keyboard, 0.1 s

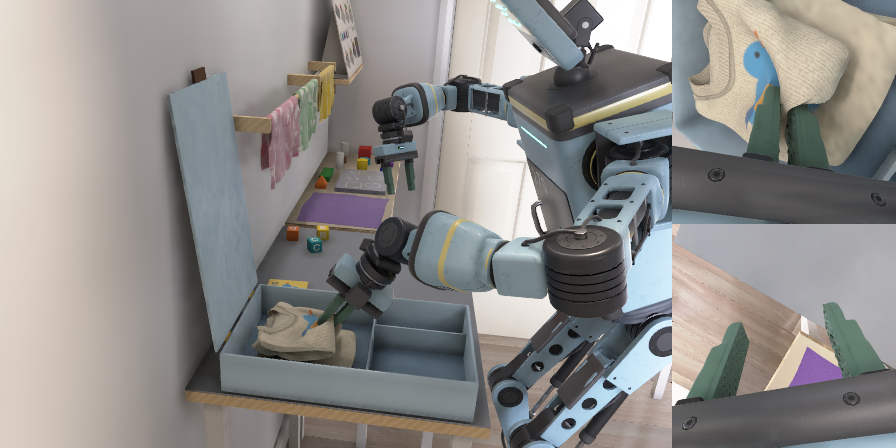R 194 509 1506, 19 94 -28, -84 1 -55, 59. L 5 567 915, -58 81 8, 80 58 -12, 8. Base. Camera 648, 1 38 92, 100 -4 0

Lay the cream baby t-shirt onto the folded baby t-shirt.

L> d4 f3 e1 x2
